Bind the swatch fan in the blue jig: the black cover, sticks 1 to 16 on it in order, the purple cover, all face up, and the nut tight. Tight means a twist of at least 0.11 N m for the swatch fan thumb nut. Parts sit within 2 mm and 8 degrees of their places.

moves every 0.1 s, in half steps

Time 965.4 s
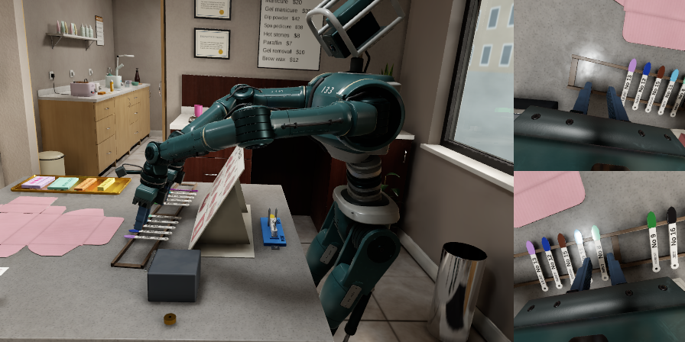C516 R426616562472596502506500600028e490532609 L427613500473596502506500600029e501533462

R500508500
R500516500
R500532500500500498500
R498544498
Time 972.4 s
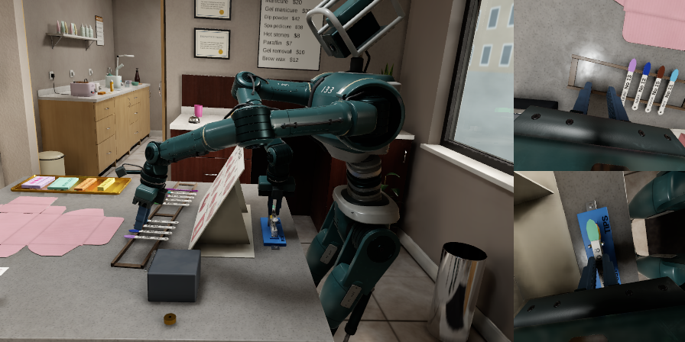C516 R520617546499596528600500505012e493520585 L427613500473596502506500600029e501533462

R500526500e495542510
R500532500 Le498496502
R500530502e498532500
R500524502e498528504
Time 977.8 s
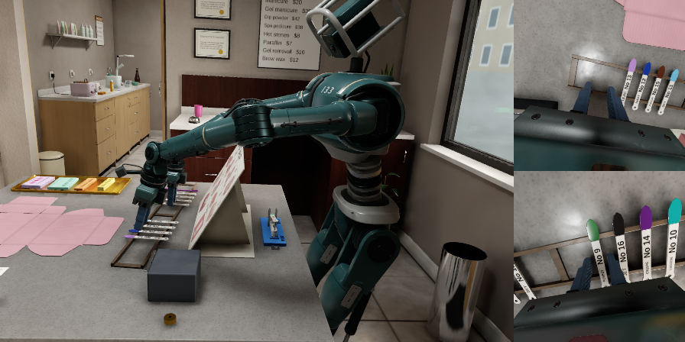C516 R428630592490599501505500600029e494546626 L427613500473596502506500600029e501532463

R500510500500500500500
R500504500500500500471
R500500500
hold
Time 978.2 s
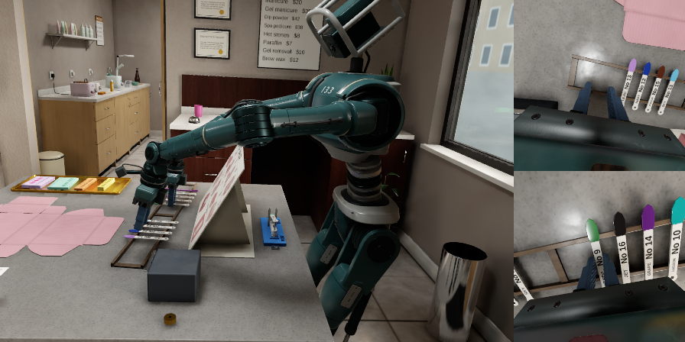C516 R428631592490599500505500600013e494547625 L427613500473596502506500600029e501532463

hold
R500498500
R500486500
R502468500500502500500
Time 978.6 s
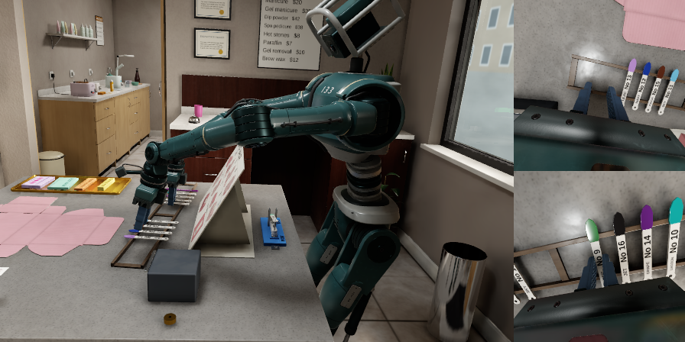C516 R428629592490599500505500600012e494546625 L427613500473596502506500600029e501532463

R512438499500506500500
R526414496500512500500e501434544
R546396493500520502500e505422554
R562390490500526502500e513424557
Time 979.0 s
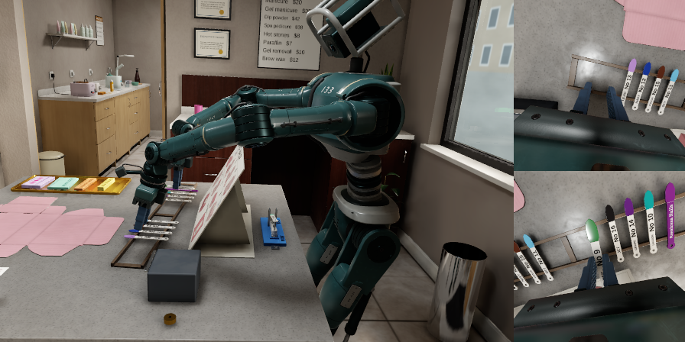C516 R433613591489599501514500599012e495534634 L427613500473596502506500600029e501532463

R569388488500528502500
R569388488502528502500
R569386488502530502500
R569386488502530502500
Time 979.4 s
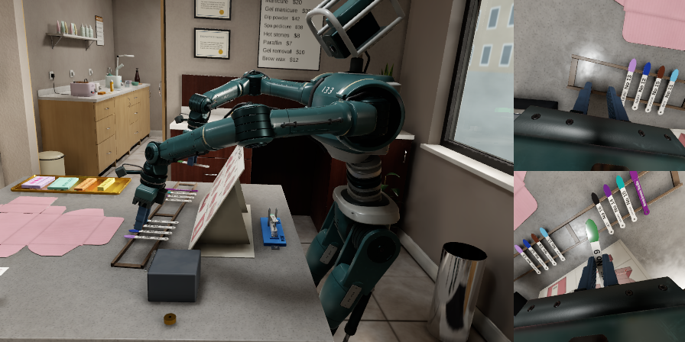C516 R449587588486599505536500593012e499520644 L427613500473596502506500600029e501532463

R569388488502530502500
R571390488502530502500
R581398483500532500500
R591410480500534498500e520444505
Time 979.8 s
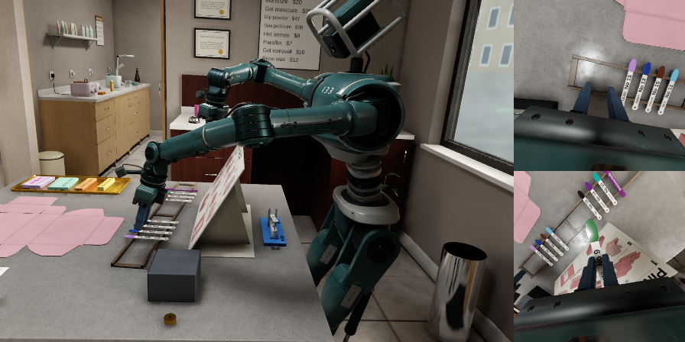C516 R462567585486599508553500585012e504509648 L427613500473596502506500600029e501532462

R607428474498534496500e518448499
R618448467496534494500e514458495
R624474462493532490500e508472492
R628496458493532490500e501478484
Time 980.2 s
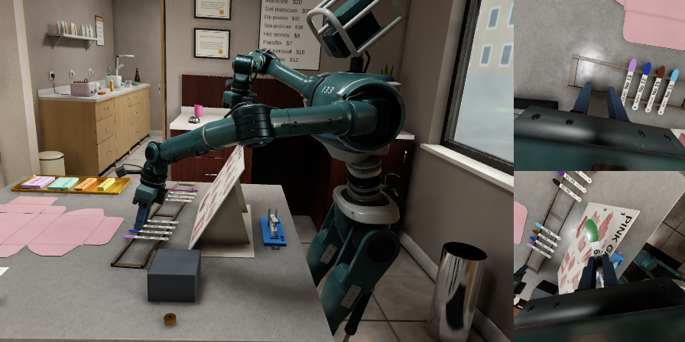C516 R489556578492599508573501568012e507500648 L427613500473596502506500600029e501532463

R625520452491534491500e492484472
R617540449492534492500e483486459
R601564446494538494500
R583584443498540496500
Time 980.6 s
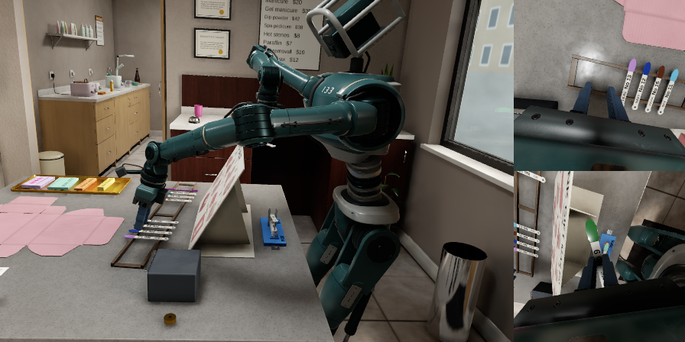C516 R511566567497600505588500547012e504496639 L427613500473596502506500600029e501532463

R559602442500540498500
R541612445502538500500
R529618448504538502500
R523616451504536502500e469558392
